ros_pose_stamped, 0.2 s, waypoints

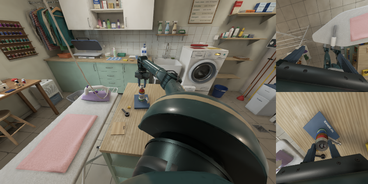R 408 -677 183, 0 0 -100, -99 -10 0, 40. L 436 322 427, 0 0 -100, 0 -100 0, 110. Base. Head -58 33. Camera 76 -76 566, 44 -71 -55, -85 -53 0
right_pose: {position: {x: 0.4078, y: -0.6767, z: 0.1833}, orientation: {x: 0.743, y: -0.669, z: 0.002, w: 0.000}}
right_gripper: {position: 0.0399}
left_pose: {position: {x: 0.4357, y: 0.3215, z: 0.4275}, orientation: {x: -1.000, y: 0.000, z: 0.000, w: 0.000}}
left_gripper: {position: 0.1100}
base: {forward: 0.0000, left: 0.0000, turn_left: 0.000}
head: {pan: -1.017, tilt: 0.580}

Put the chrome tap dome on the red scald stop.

right_pose: {position: {x: 0.4078, y: -0.6761, z: 0.1830}, orientation: {x: 0.744, y: -0.669, z: 0.001, w: 0.000}}
right_gripper: {position: 0.0340}
